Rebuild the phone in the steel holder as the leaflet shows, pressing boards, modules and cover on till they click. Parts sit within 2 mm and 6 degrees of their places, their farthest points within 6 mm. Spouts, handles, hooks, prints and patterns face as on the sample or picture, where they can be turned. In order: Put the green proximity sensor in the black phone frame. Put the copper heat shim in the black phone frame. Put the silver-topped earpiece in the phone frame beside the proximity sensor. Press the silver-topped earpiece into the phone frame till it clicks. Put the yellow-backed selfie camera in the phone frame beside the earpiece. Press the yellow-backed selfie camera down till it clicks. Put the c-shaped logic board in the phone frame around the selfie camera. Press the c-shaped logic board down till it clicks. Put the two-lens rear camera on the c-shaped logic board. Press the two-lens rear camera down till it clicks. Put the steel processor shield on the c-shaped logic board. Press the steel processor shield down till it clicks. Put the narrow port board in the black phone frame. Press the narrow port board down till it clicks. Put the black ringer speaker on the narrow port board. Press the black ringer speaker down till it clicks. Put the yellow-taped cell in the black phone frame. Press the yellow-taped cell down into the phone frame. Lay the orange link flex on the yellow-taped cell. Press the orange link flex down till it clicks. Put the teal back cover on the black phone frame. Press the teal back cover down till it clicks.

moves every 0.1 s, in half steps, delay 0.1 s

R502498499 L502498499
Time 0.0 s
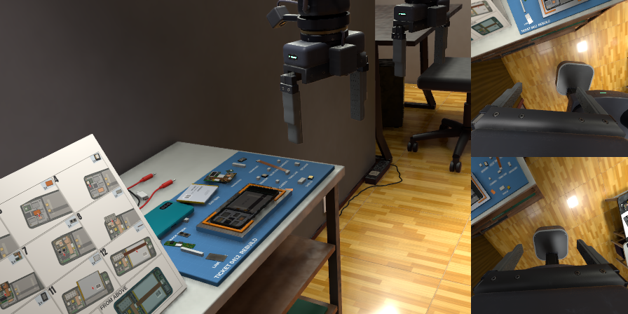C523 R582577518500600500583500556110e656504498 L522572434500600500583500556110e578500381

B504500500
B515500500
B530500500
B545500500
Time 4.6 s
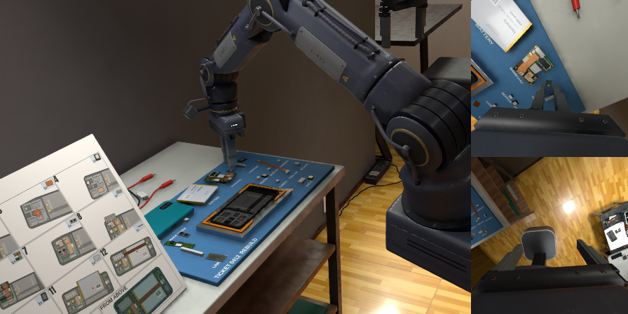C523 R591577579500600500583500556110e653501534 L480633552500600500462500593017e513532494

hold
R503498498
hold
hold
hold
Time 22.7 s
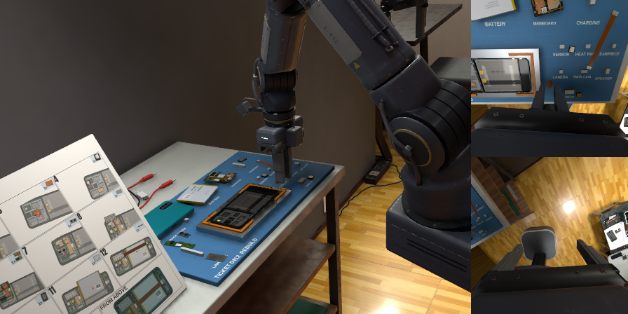C523 R591577579500600500583500556110e653501534 L510632519500600500558500582017e518512470

hold
hold
hold
hold
hold
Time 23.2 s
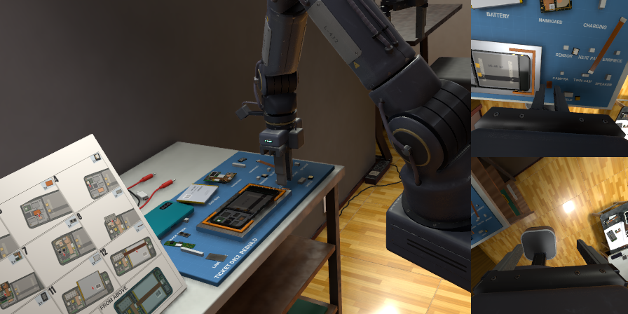C523 R591577578500600500583500556110e653501534 L510633519500600500554500584017e518513471

hold
L500502500502502499500
L500504500
L500504500
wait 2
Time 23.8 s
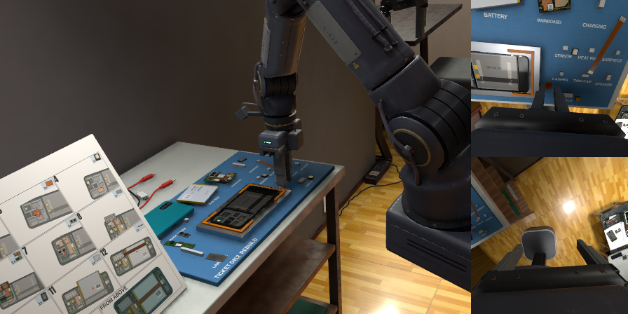C523 R591577578500600500583500556110e653501534 L510633519500600501555499584017e518513471

L501500497
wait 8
L502510499
L503518498
L502520499
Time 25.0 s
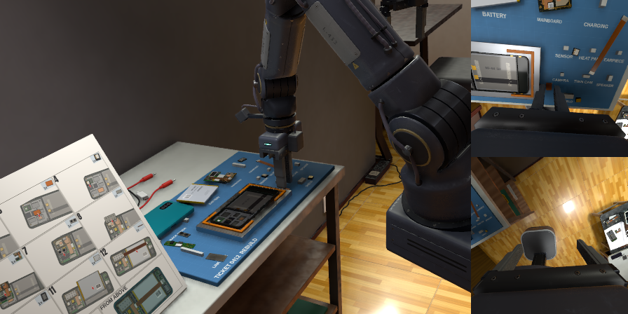C523 R591577578500600500583500556110e653501534 L510636519500600500555499584017e517514472

L500514500
L501508497501500502500
hold
hold
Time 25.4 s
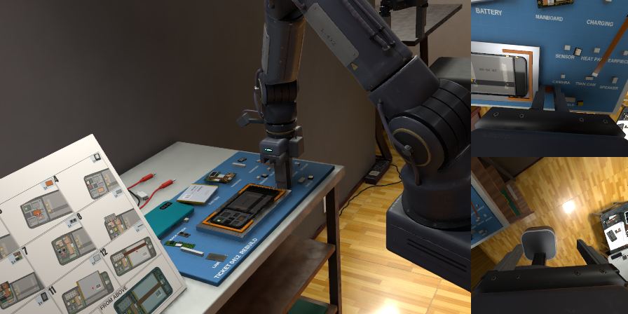C523 R591577578500600500583500556110e653501534 L510637519500600501555499584017e517515474

L501502497500500500497
hold
hold
hold
L503502501500500500497
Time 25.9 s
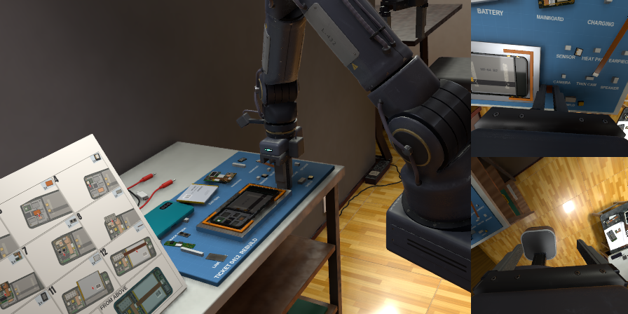C523 R591577578500600500583500556110e653501534 L510637519499600501555500584014e517515474

hold
L502502499502500499497
hold
hold
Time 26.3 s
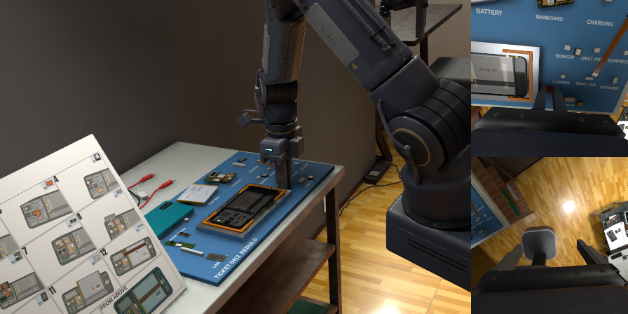C523 R591577579500600500583500556110e653501534 L510637519500600501555499584011e517515474

hold
L502492499
L501480497500502500500
L500468496500504500500
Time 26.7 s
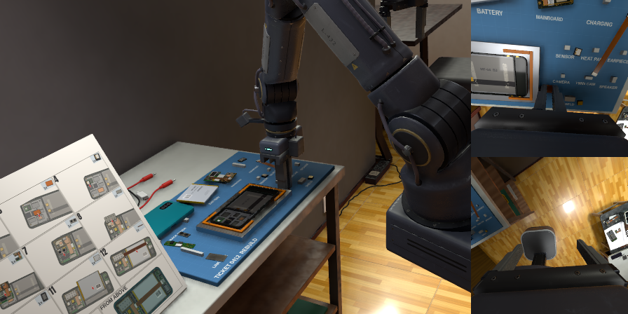C523 R591577579500600500583500556110e653501534 L510636519500600501555499583008e517514472

L497462490500510500497
L487470478500528500500
L474486462500548500500
L463496447500568500500
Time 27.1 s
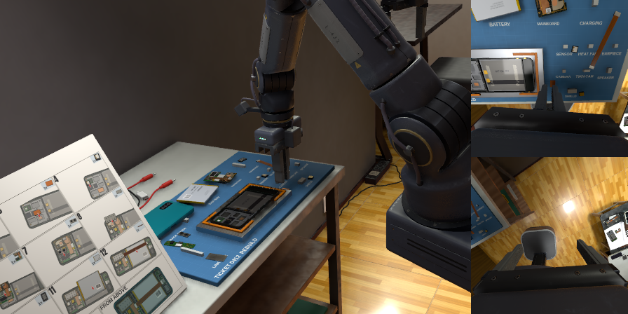C523 R591577578500600500583500556110e653501534 L507630515500600501570499572001e517512465

L456498435498582501497
L468498451498560501500e483504457
L488500479500526500500
hold
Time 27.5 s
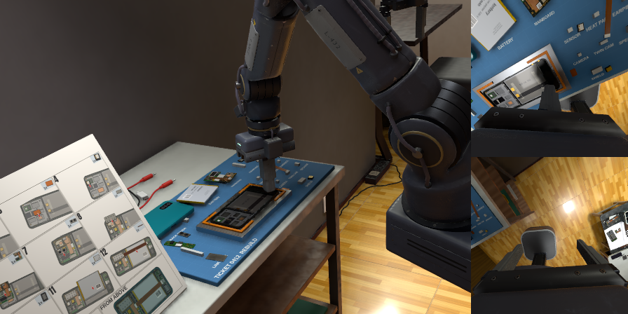C523 R591577578500600500583500556110e653501534 L501630506500600500592499538000e514512456

hold
L502498499
hold
L503498501500504500525
L506496506500514500500
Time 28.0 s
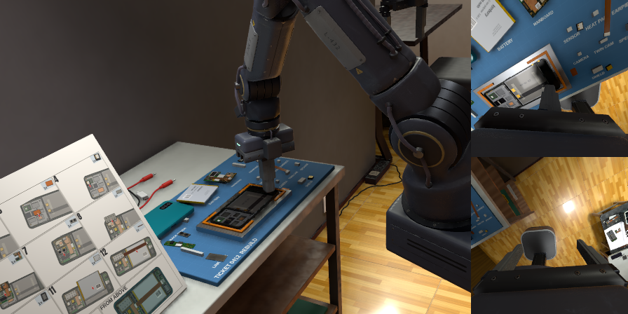C523 R591577578500600500583500556110e653501534 L501630506501600501593499537000e514512456

L510496513500530500500
L517496520500548500500
L523498526500562500500
L526498531501572502500
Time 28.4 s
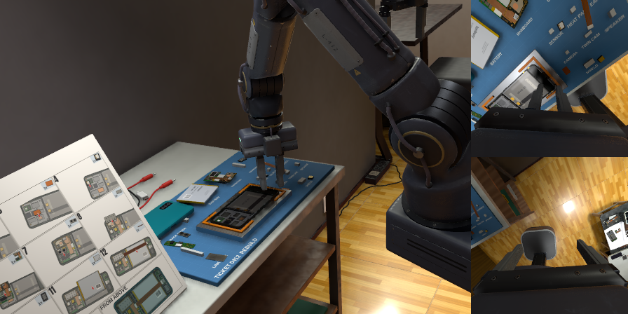C523 R591577578500600500583500556110e653501534 L504630510501600500600499507025e513513458

L525500534501574502500
L524502532501574502500
L524510528500564500500
L517518520500548500500
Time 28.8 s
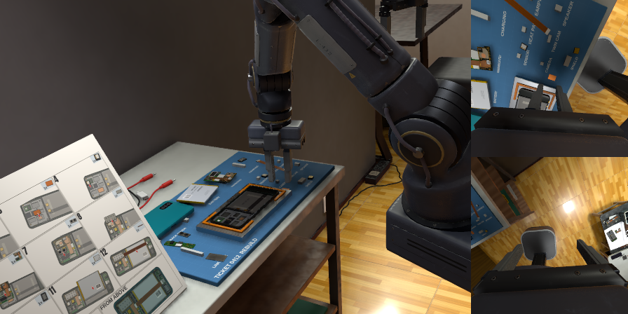C523 R591577578500600500583500556110e653501534 L509631517500600500590500457025e510516462

L510522513500530500500
L506520506
L503512501
L501504497500500500500
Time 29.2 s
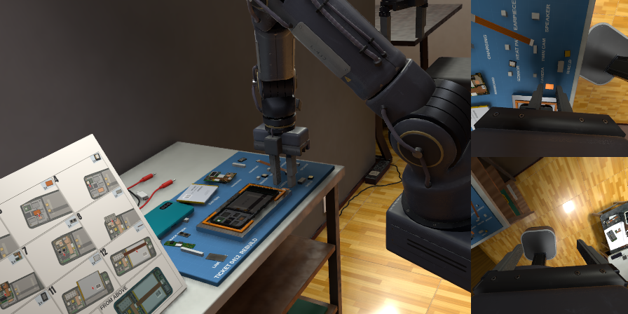C523 R591577578500600500583500556110e653501534 L510635519500600500583500445025e508519465

L501500497
hold
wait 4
L502506499
L502512499
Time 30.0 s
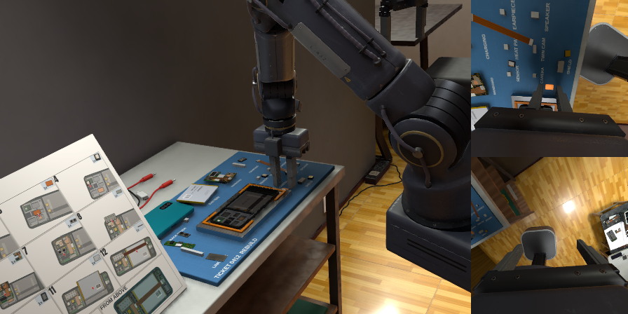C523 R591577578500600500583500556110e653501534 L510635519500600500583500445025e508519465

L502512499
L502508499501500502500
hold
L502500499
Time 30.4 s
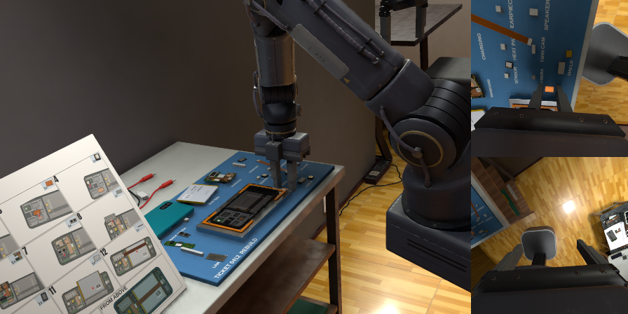C523 R591577578500600500583500556110e653501534 L510637519500600500583500445025e507520466

hold
hold
L500500500500500500497
hold
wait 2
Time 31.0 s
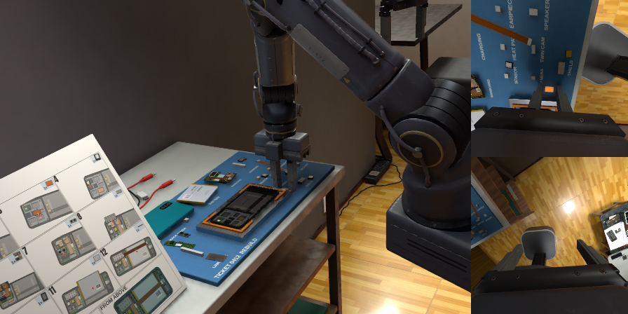C523 R591577578500600500583500556110e653501534 L510637519500600500583500445022e507520467

L502500499500500500497
hold
L501500497500500500497
hold
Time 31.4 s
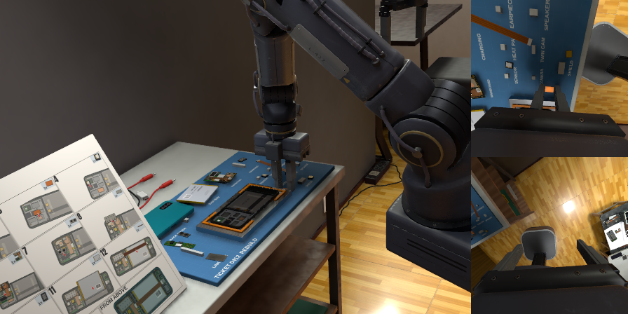C523 R591577578500600500583500556110e653501534 L510637519500600500583500445017e507520467

hold
L502500499
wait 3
L502498499
hold
L500496500
L500494500
L502492499
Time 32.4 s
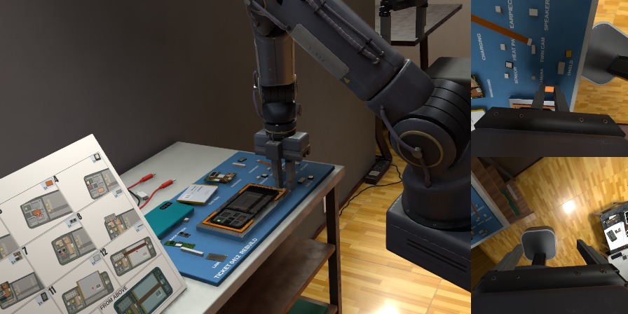C523 R591577578500600500583500556110e653501534 L510637519500600500583500445016e507520466

L502494499501500502497
hold
hold
hold
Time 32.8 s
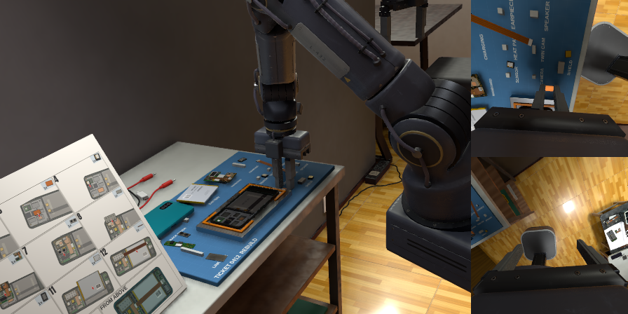C523 R591577578500600500583500556110e653501534 L510636519500600500583500445016e508520466

hold
L501500497500500500497
hold
L502498499500500500497
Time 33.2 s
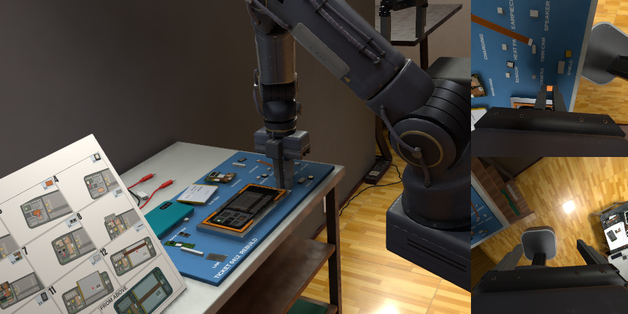C523 R591577578500600500583500556110e653501534 L510636519500600500583500445010e508520466

L502498499
L502498499500500500517
hold
hold
hold
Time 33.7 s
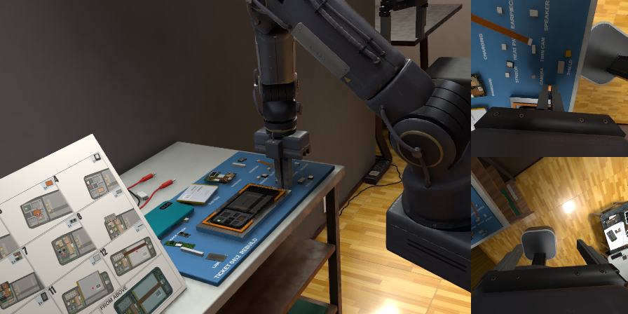C523 R591577578500600500583500556110e653501534 L510636519500600500583500445013e508520466

hold
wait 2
L500502500
L500504500
L501504497
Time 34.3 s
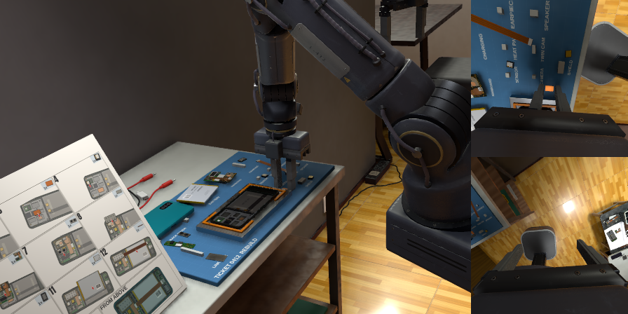C523 R591577578500600500583500556110e653501534 L510637519500600500583500445021e507520466

L502502496
L508502493
L514500492
L524500485
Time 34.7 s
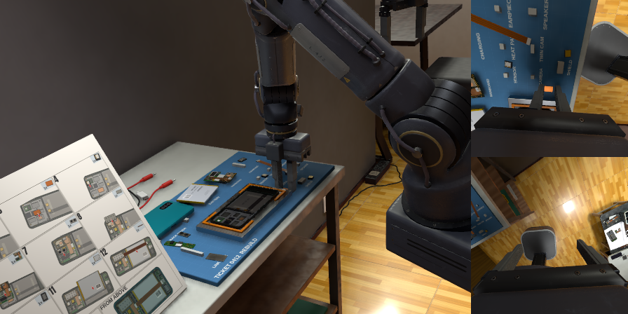C523 R591577578500600500583500556110e653501534 L511637518500600500583500445021e508520466

L530500480
L533500478
L531500479
L528500481
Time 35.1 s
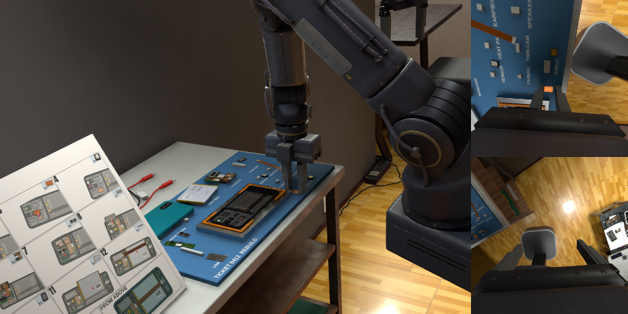C523 R591577578500600500583500556110e653501534 L517637514500600500583500445021e510517466

L524500485
L517500490
L510500494
hold
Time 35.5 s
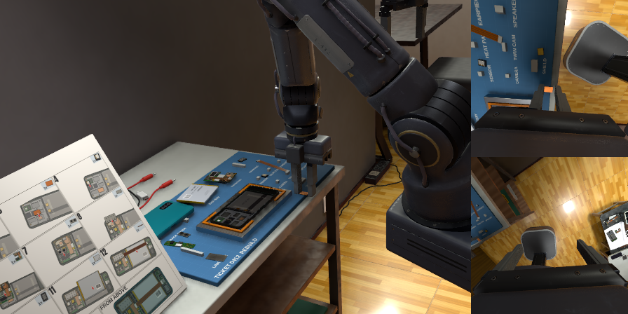C523 R591577578500600500583500556110e653501534 L520637512500600500583500445021e511516466

hold
hold
L499496498
L499492498500498500500
L500492500500490500500
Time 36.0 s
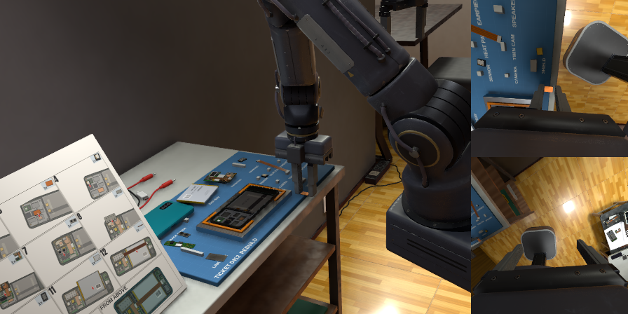C523 R591577579500600500583500556110e653501534 L520637512500600500584500445021e512516465

L502496499500478500500
L503498498500458500500
L505498497500440500500
L507496496502428499500
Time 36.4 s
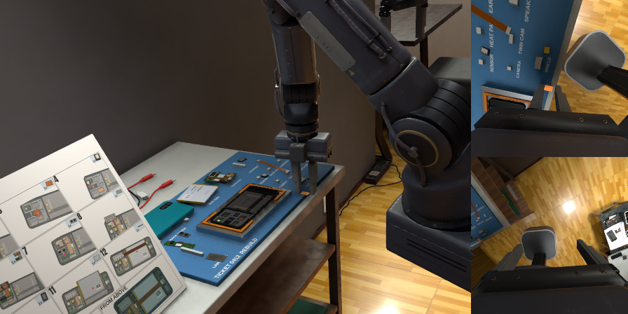C523 R591577578500600500583500556110e653501534 L521636512500600500595500470021e514514466

L507496496500420500500
L506498494500418500500
L507498496500420500500
L506498494500418500500
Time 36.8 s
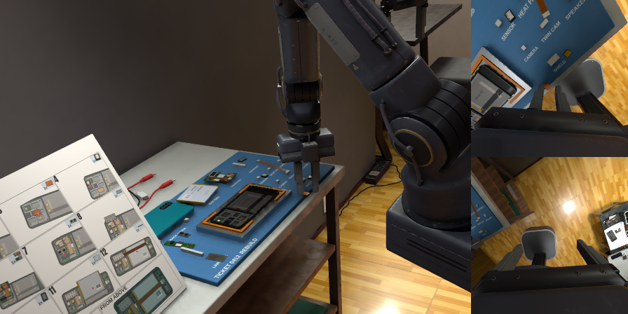C523 R591577579500600500583500556110e653501534 L522636511500600500596500527021e518512468

L505496497500418500500
L505498497500424500500
L505498497500430500500
L504498495500448500500e509496504
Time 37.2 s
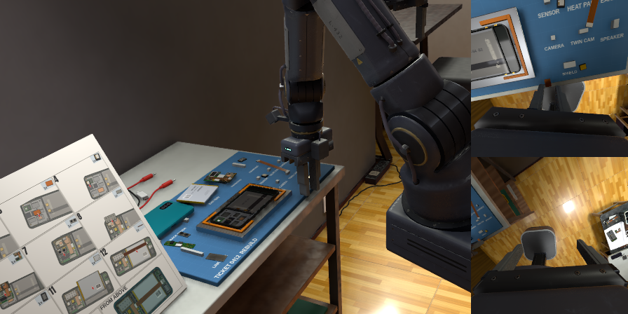C523 R591577579500600500583500556110e653501534 L523636511500600500567500574021e523510470

L502498496500468500500
L502498496500486500500
hold
hold
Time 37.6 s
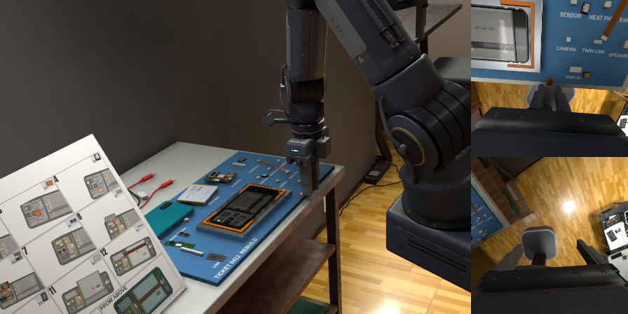C523 R591577579500600500583500556110e653501534 L523636510500600500555500583021e523509470

L500500500500500500500
hold
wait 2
L501504497
L501508497
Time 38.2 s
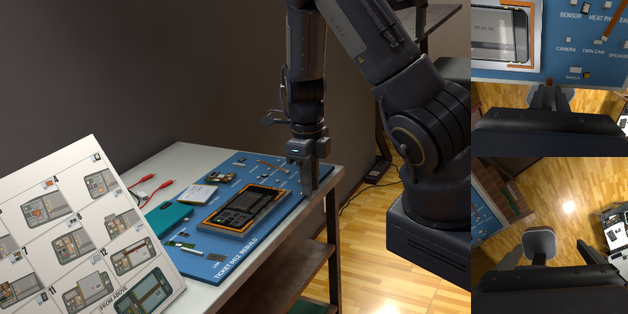C523 R591577578500600500583500556110e653501534 L523636510500600500555500583021e523510471

L501510497
L499508498
hold
hold
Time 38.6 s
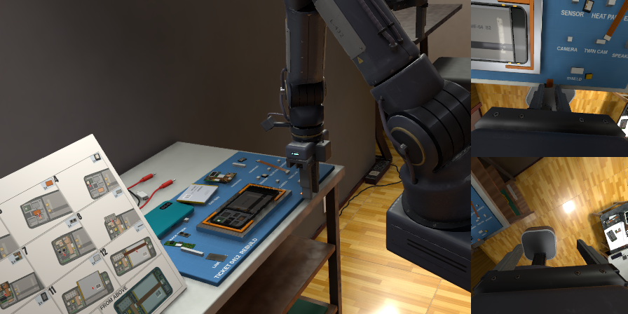C523 R591577579500600500583500556110e653501534 L523638510500600500555500583021e522510472

L502498499
hold
L502498499501500502497
L502498499501500502496
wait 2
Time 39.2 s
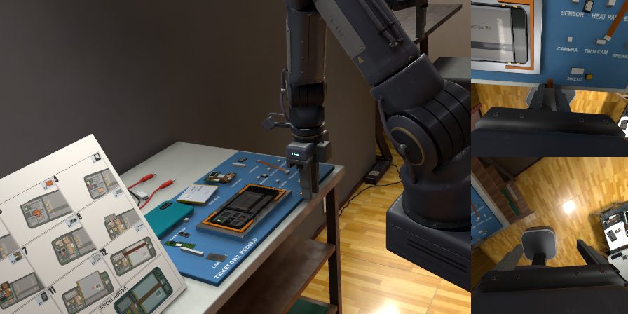C523 R591577578500600500583500556110e653501534 L523638510500600500555500583021e523510472

L501500497500500500497
hold
L502500499500500500497
hold
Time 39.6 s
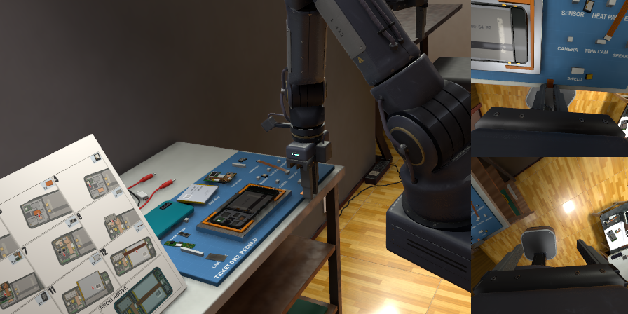C523 R591577579500600500583500556110e653501534 L523638510500600500555500583012e523510472

L502498499500500500497
hold
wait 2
L500496500500500500496
L500494500500500500508
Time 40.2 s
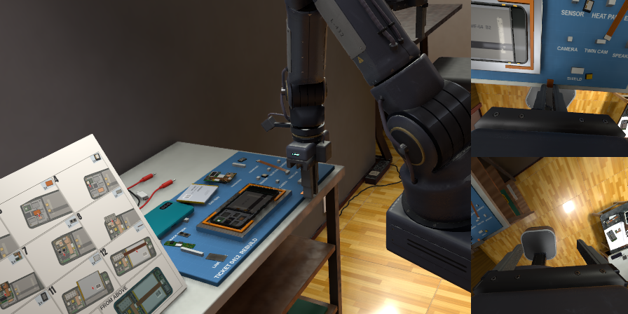C523 R591577579500600500583500556110e653501534 L523637510500600500555500583011e523510472

L497490499
L494486501
L488482507
L485482509
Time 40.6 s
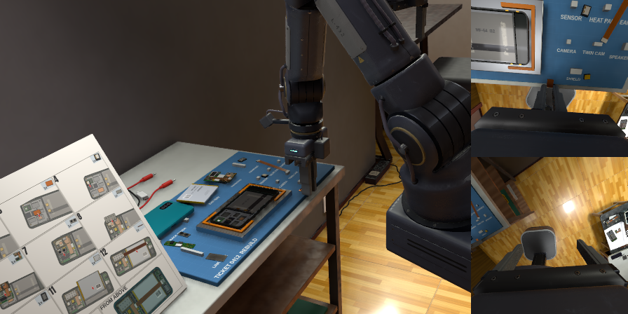C523 R591577578500600500583500556110e653501534 L521635511500600500555500583011e523509470

L490488506
L497496502
hold
hold
hold
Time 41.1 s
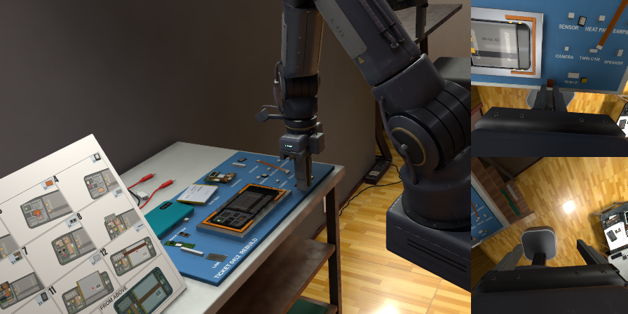C523 R591577578500600500583500556110e653501534 L520634512500600500555500583012e523509469

hold
L498490497500504500500
L493480492500508500500
L480480482500526500500
L464486468500544500500
L449494454500564500500
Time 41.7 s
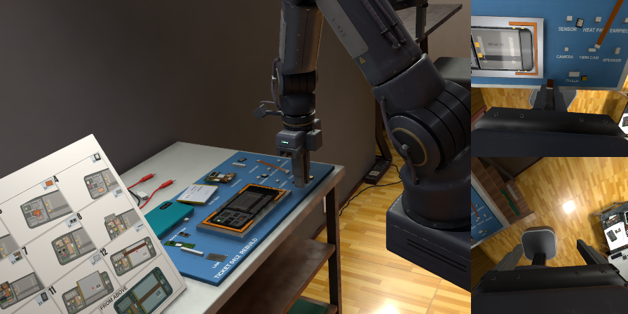C523 R591577578500600500583500556110e653501534 L517631510500600500566500575012e521508463

L435496443500580500500
L430498439500588500500
L431500441500588500500
L431500441498588501500
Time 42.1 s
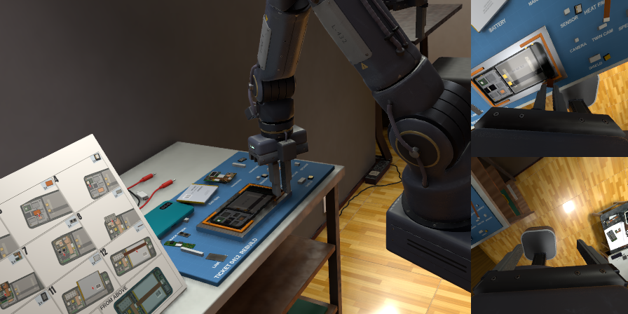C523 R591577578500600500583500556110e653501534 L504630499500600500596500529012e517509451

L430500439499588503500
L434498442501586502500
L440498447500578500500
L455502460500560500500
